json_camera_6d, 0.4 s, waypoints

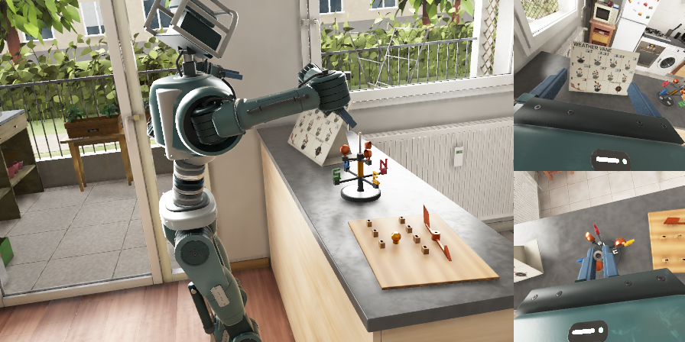R 303 -155 1420, 68 65 34, 17 31 -93, 14. L -82 -413 1902, 97 14 22, 16 32 -93, 110. Base. Camera 612, -9 -94 -33
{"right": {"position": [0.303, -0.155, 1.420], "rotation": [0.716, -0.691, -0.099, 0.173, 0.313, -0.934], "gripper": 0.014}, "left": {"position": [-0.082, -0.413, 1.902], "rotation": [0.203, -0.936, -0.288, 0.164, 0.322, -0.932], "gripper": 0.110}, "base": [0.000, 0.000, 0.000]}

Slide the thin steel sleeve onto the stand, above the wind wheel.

{"right": {"position": [0.327, -0.155, 1.423], "rotation": [0.716, -0.691, -0.099, 0.173, 0.313, -0.934], "gripper": 0.000}, "left": {"position": [-0.082, -0.413, 1.902], "rotation": [0.203, -0.936, -0.288, 0.164, 0.322, -0.932], "gripper": 0.110}, "base": [0.000, 0.000, 0.000]}
